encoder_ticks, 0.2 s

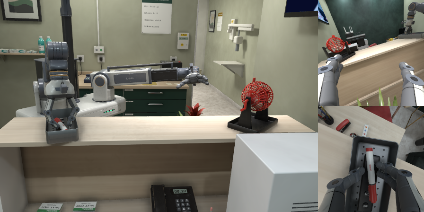R joints 26 117 109 -2 -103 82, 527 -409 44, 20 -14 -97, -32 -95 7, 26, tips 0 -23 145, 12 19 147, -12 20 147. L joints 36 96 138 87 -97 -10, 621 282 88, 49 -87 -7, -85 -46 -27, 126, tips 0 75 145, 12 -74 147, -12 -74 147. Torso joints 675. Camera 1307 -864 381, -59 75 -30, 78 62 3
2341,3374,109,2025,881,2979,26,0,-23,145,12,19,147,-12,20,147,2455,3143,138,3034,949,1938,126,0,75,145,12,-74,147,-12,-74,147,675

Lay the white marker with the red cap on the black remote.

2340,3395,118,2025,861,2979,23,0,-21,145,12,20,146,-12,20,147,2455,3143,138,3034,949,1938,126,0,75,145,12,-74,147,-12,-74,147,675
